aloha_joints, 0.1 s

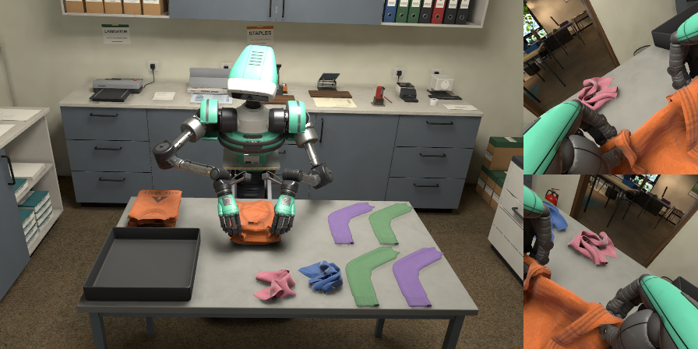R joints 77 38 -72 93 47 -57 54, 631 -72 76, 9 21 -97, 98 13 12, 2, tips 17 42 122, 20 60 126, 4 59 125, -13 53 122, -27 55 109. L joints 50 20 -33 94 29 -73 31, 631 71 76, 10 -21 -97, -98 14 -13, 2, tips 18 -42 122, 23 -59 126, 4 -58 125, -13 -53 122, -28 -54 109. Torso joints 217. Base. Camera 2068 -86 1012, -90 6 -44, 5 100 3
[0.876, 0.353, -0.575, 1.637, 0.499, -1.271, 0.535, 0.02, 0.018, -0.042, 0.122, 0.023, -0.059, 0.126, 0.004, -0.058, 0.125, -0.013, -0.053, 0.122, -0.028, -0.054, 0.109, 1.351, 0.670, -1.259, 1.631, 0.826, -0.998, 0.939, 0.02, 0.017, 0.042, 0.122, 0.020, 0.060, 0.126, 0.004, 0.059, 0.125, -0.013, 0.053, 0.122, -0.027, 0.055, 0.109, 0.217, 0.000, 0.000, 0.000]

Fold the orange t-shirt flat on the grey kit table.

[0.834, 0.397, -0.565, 1.773, 0.486, -1.301, 0.576, 0.00, 0.019, -0.065, 0.111, 0.020, -0.041, 0.119, 0.005, -0.050, 0.121, -0.013, -0.053, 0.122, -0.028, -0.054, 0.109, 1.364, 0.736, -1.269, 1.765, 0.782, -1.021, 1.021, 0.00, 0.019, 0.065, 0.111, 0.020, 0.042, 0.119, 0.005, 0.050, 0.121, -0.013, 0.053, 0.122, -0.027, 0.054, 0.109, 0.217, 0.000, 0.000, 0.000]
